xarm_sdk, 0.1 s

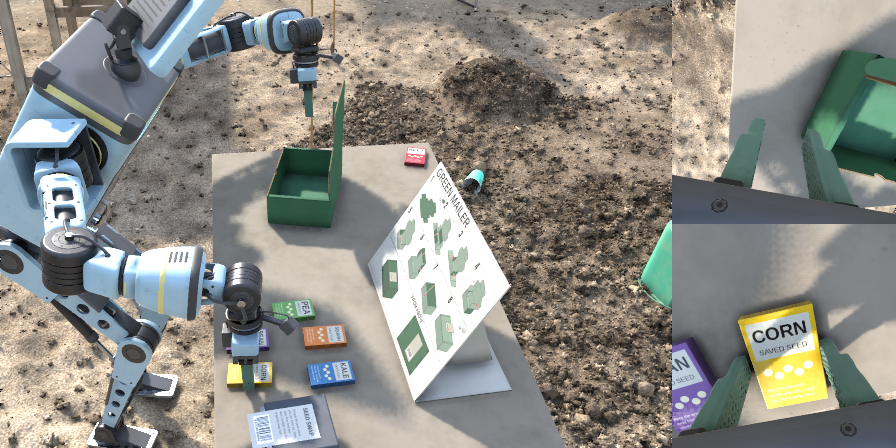R 524 -536 814, 1 0 -100, 17 -99 1, 61. L 509 298 947, 7 -19 -98, 17 -96 20, 34. Base. Camera 817 -1610 1948, -10 81 -58, 99 13 1
right.set_servo_cartesian([524.0, -536.3, 813.8, 179.7, -0.6, 9.6])
right.set_gripper_position(469)
left.set_servo_cartesian([508.9, 298.2, 947.3, 168.7, -2.2, 10.7])
left.set_gripper_position(264)
base.move(0.0, 0.0, 0.0)

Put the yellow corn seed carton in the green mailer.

right.set_servo_cartesian([524.0, -536.4, 813.7, 179.7, -0.6, 9.6])
right.set_gripper_position(453)
